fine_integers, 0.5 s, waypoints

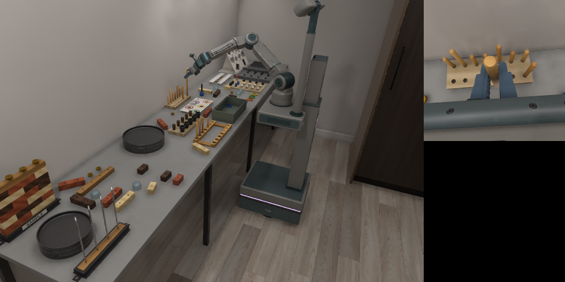R 771 93 217, 71 -1 -71, -1 -100 0, 11. Base. Camera -291 2146 980, 33 -80 -50, -92 -39 3
77109,9347,21666,28952,-133,11999,1103,0,0,0

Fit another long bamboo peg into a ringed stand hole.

63805,24909,21778,28952,-116,11990,0,-1,0,7
